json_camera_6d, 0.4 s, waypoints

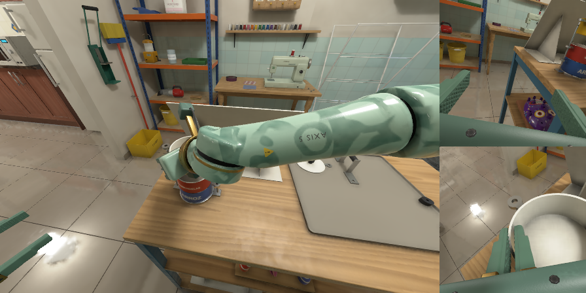R -120 28 379, -59 9 80, 70 -44 56, 7. L -451 195 350, 44 -50 75, 90 29 -34, 110. Base. Head 18 38. Camera 446, 0 -78 -62
{"right": {"position": [-0.120, 0.028, 0.379], "rotation": [-0.403, -0.895, -0.193, 0.701, -0.438, 0.563], "gripper": 0.007}, "left": {"position": [-0.451, 0.195, 0.350], "rotation": [0.049, -0.817, -0.574, 0.897, 0.289, -0.335], "gripper": 0.110}, "base": [0.000, 0.000, 0.000], "head": [0.306, 0.668]}

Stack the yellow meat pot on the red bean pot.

{"right": {"position": [-0.120, 0.045, 0.393], "rotation": [-0.410, -0.892, -0.192, 0.701, -0.443, 0.559], "gripper": 0.000}, "left": {"position": [-0.451, 0.195, 0.350], "rotation": [0.049, -0.817, -0.574, 0.897, 0.289, -0.335], "gripper": 0.110}, "base": [0.000, 0.000, 0.000], "head": [0.305, 0.668]}
